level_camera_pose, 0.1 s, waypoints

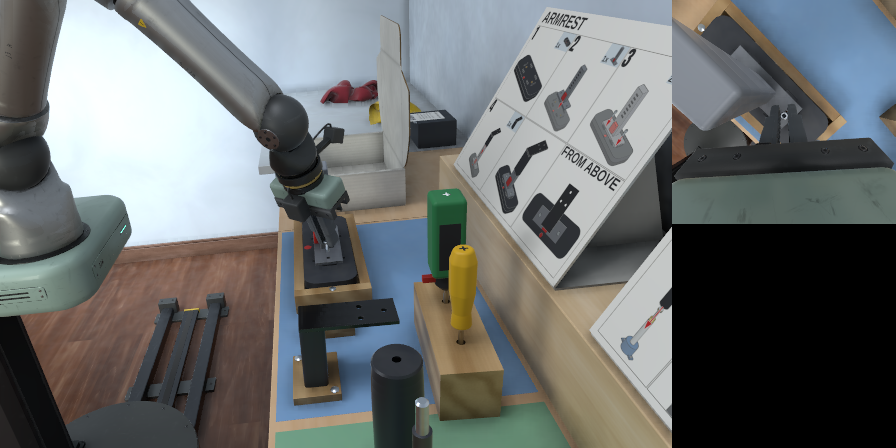R -45 399 772, 20 94 28, 81 0 -59, 10. Camera 485, -3 44 90, 100 7 0
R489600443520594528581500441010

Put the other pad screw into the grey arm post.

R489601443520594528581500441000
